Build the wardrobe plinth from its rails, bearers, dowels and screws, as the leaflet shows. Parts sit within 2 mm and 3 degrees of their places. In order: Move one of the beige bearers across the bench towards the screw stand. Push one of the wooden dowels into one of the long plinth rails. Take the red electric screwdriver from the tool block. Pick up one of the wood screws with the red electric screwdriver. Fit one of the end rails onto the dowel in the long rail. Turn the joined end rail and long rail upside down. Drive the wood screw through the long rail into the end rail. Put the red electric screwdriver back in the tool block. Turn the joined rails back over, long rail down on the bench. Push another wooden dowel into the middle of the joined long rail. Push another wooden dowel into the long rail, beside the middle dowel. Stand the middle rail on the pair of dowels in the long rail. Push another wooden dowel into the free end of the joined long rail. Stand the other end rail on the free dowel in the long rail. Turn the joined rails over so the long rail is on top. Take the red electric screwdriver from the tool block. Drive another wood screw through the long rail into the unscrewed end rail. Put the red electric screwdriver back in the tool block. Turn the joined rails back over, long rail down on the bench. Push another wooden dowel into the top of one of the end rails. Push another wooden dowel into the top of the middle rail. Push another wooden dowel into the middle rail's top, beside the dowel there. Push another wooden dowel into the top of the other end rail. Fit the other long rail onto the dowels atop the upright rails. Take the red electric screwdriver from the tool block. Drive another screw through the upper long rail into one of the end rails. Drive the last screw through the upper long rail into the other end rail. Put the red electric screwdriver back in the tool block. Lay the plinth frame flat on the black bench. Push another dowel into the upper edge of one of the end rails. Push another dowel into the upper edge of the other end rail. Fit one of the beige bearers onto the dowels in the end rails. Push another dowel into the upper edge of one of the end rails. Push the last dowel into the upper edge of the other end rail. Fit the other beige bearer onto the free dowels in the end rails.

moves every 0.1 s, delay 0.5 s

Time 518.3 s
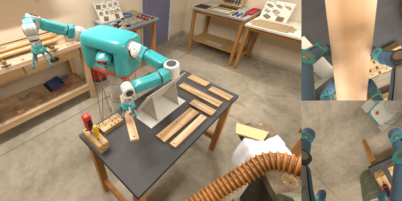C541 R325656527500600500587501450126t500427623i572500623m500572623r428500623e294613592 L468718461494600506456503410066t500539622i540500623m500460623r461500623e532651495

L515521496498494499500i450496471m501550472r549496472
L507507498499497499500i450496471m501550472r549496472
L502500500i450496471m501550472r549496472
Li450496471m501550472r549496472
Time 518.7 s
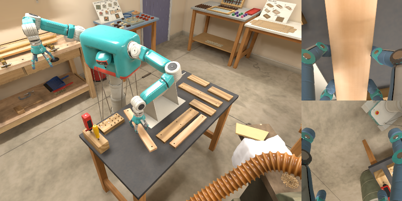C541 R325656527499600500587501450126t500427623i572500623m500572623r428500623e294612592 L481737455498600502474501403066t500539622i540500623m500460623r461500623e533655496

Li450496471m501550472r549496472
Li450496471m501550472r549496472
Li450496471m501550472r549496472
L500496501i450496471m501550472r549496472
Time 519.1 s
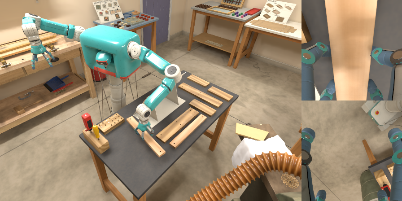C541 R325656527499600500587501450126t500427623i572500623m500572623r428500623e294613592 L488748453500600500484500401066t500539622i540500623m500460623r461500623e533659497

Li450496471m501550472r549496472
Li450496471m501550472r549496472
Li450496471m501550472r549496472
Li450496471m501550472r549496472
